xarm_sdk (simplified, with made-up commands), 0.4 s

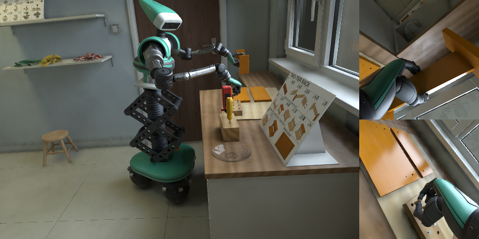R 540 -234 810, 0 0 -100, 87 50 0, 0, tips 17 36 106, 19 55 108, 7 44 67, -10 41 59, -21 40 54. L 634 338 944, 99 14 1, -1 -1 100, 54, tips 15 -11 124, 24 -80 125, 7 -81 125, -10 -43 56, -22 -42 51. Base. Camera 501 -1820 1291, -18 92 -36, 98 16 -9
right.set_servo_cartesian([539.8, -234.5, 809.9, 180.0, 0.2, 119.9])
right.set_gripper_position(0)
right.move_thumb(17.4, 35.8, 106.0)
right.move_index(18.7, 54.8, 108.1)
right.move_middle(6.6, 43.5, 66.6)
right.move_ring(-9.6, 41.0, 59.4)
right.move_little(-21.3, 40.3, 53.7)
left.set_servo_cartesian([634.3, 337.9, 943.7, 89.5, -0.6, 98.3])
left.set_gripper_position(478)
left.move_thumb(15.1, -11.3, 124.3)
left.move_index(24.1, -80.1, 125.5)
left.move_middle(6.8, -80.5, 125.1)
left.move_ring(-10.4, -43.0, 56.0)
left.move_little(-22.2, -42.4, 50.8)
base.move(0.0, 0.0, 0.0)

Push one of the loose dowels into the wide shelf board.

right.set_servo_cartesian([555.5, -164.0, 824.4, 179.3, -0.3, 122.6])
right.move_thumb(17.7, 38.7, 104.8)
right.move_index(18.8, 52.3, 106.6)
right.move_middle(6.6, 43.6, 66.5)
right.move_ring(-9.8, 41.2, 59.3)
right.move_little(-20.9, 40.3, 53.5)
left.set_servo_cartesian([634.1, 337.8, 944.5, 89.6, -0.6, 98.3])
left.set_gripper_position(346)
left.move_thumb(17.6, -41.1, 118.3)
left.move_index(22.6, -65.3, 122.7)
left.move_middle(5.7, -64.3, 120.5)
left.move_ring(-10.7, -42.5, 55.9)
left.move_little(-21.7, -41.9, 51.1)
base.move(0.1, 0.0, 0.0)
